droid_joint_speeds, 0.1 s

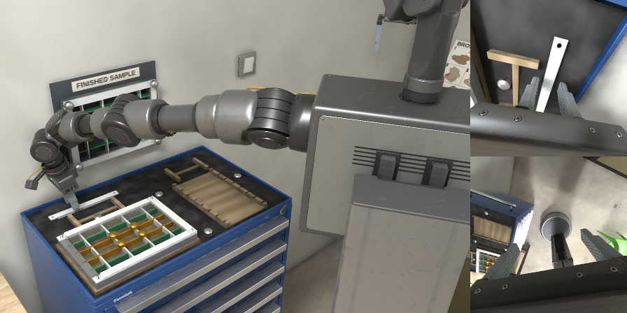R joints 143 -10 -117 70 -78 62 163, 488 12 497, 0 0 -100, 0 -100 0, 110. L joints 44 77 -108 20 -35 61 32, 214 868 28, 17 -11 -98, 55 84 0, 34. Torso joints 931. Base. Camera -797 114 850, 85 22 -49, 26 -96 3

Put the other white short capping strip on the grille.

[0.00, 0.01, 0.01, 0.01, 0.00, -0.01, 0.01, 0.00, -0.27, -0.14, 0.04, -0.18, 0.38, 0.13, 0.29, 0.69, 0.000, 0.000, 0.000, 0.00]
